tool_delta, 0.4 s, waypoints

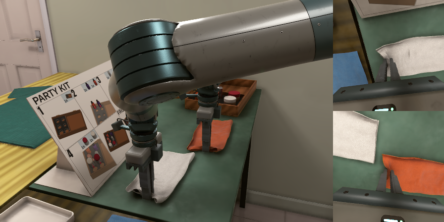R 127 544 942, 0 100 2, 30 -2 95, 12. L -67 544 692, 1 100 2, 37 -2 93, 10. Base. Camera 558, -1 39 92, 100 3 0

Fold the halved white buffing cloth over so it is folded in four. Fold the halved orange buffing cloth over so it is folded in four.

R500509504500499500494 L499509504500500500495 B500500500
